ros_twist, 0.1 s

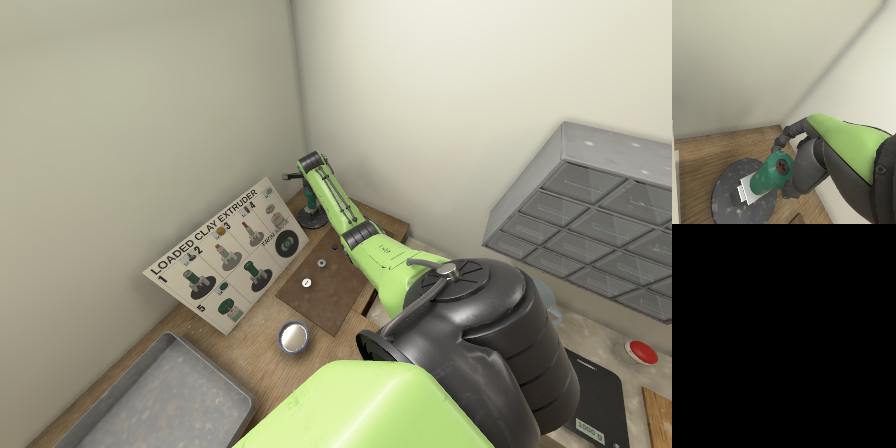R 671 -366 155, 0 0 -100, 85 -52 0, 17, tips -3 24 125, 34 67 125, 6 45 69, -10 42 62. Base. Head -38 52. Camera 109 -47 754, 49 -38 -78, -62 -79 0

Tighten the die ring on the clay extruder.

twist: {linear: {x: 0.000, y: 0.000, z: 0.000}, angular: {x: 0.00, y: 0.00, z: 0.00}}
gripper: {position: 0.004}
thumb: {thumb_x: 0.022, thumb_y: -0.008, thumb_z: -0.009}
index: {index_x: -0.010, index_y: 0.006, index_z: -0.003}
middle: {middle_x: 0.000, middle_y: 0.000, middle_z: 0.000}
ring: {ring_x: 0.000, ring_y: 0.000, ring_z: 0.000}
cmd_vel: {linear: {x: 0.000, y: 0.000}, angular: {z: 0.00}}
head: {pan: 0.00, tilt: 0.00}
